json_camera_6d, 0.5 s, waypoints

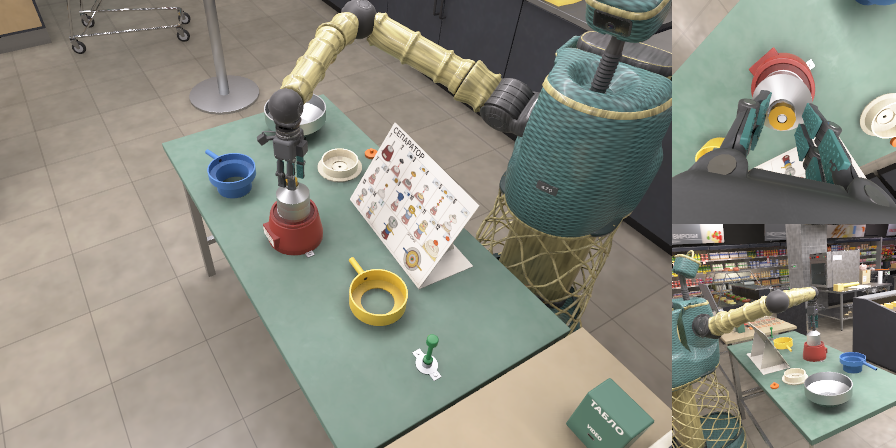R -126 -133 1480, 0 71 71, 39 -65 65, 44. Base. Camera 1192, 0 -70 -71
{"arm": {"position": [-0.126, -0.133, 1.480], "rotation": [-0.919, -0.280, 0.278, 0.394, -0.650, 0.650], "gripper": 0.044}, "base": [0.000, 0.000, 0.000]}

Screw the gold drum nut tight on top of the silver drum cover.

{"arm": {"position": [-0.125, -0.132, 1.480], "rotation": [-0.980, 0.142, -0.140, -0.199, -0.694, 0.692], "gripper": 0.044}, "base": [0.000, 0.000, 0.000]}
